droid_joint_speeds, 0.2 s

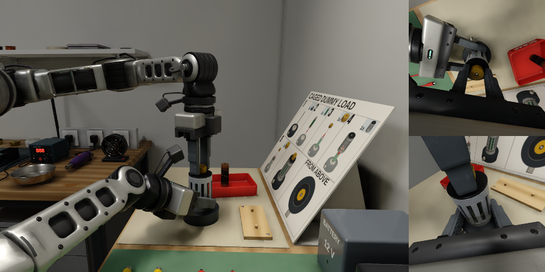R joints 55 36 -76 105 -160 34 47, 536 -2 45, 68 60 -42, 66 -75 0, 51. L joints 97 3 -93 56 -83 92 -166, 536 0 121, 0 0 -100, 62 78 0, 30. Torso joints 380. Camera 484 -568 319, 11 97 -22, 99 -11 -1

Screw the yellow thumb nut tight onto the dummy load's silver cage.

[0.00, 0.00, 0.00, 0.00, 0.00, 0.00, 0.00, 0.63, 0.00, -0.01, 0.00, -0.01, 0.00, 0.00, 0.00, 0.54, 0.000]
